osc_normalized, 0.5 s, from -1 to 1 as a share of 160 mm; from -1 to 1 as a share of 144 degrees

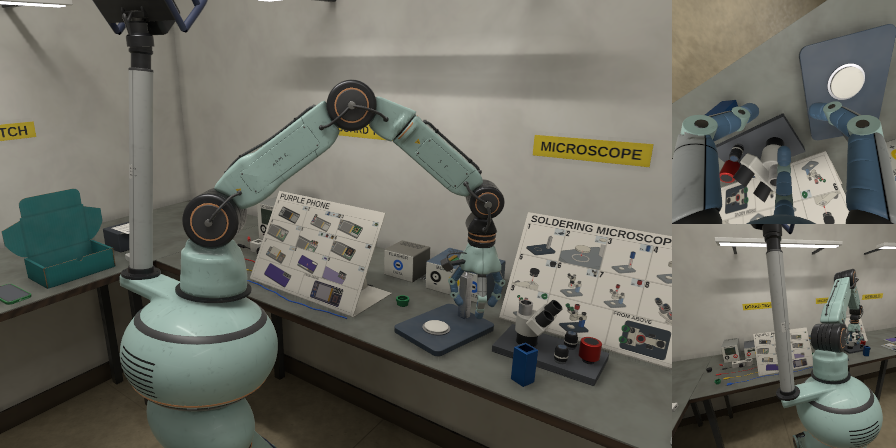R 333 -458 137, 0 0 -100, 85 52 0, 66, tips 0 -41 146, 35 20 146, -36 21 147. Base. Camera -710 -880 686, 74 59 -31, 62 -78 -1

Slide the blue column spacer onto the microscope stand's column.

[-0.132, -0.643, 0.051, 0.001, 0.003, -0.054, 0.07, 0.000, 0.000, 0.000, 0.000, 0.000, 0.000, 0.000, 0.000, 0.000, 0.000, 0.000, 0.000]
